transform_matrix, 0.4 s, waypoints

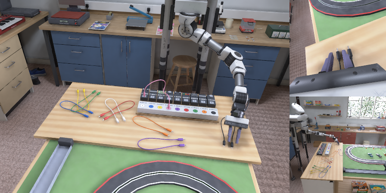R 881 288 31, 70 -8 -71, -12 -99 0, 28. Base. Camera 1771 -43 890, -80 -12 -58, -17 99 2
matrix: 0.708 -0.123 0.695 0.881 -0.091 -0.992 -0.083 0.288 0.700 -0.004 -0.714 0.031; gripper: 0.028
base: 0.000 0.000 0.000

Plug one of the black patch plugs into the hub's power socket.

matrix: 0.703 -0.124 0.701 0.883 -0.095 -0.992 -0.079 0.289 0.705 -0.011 -0.709 0.016
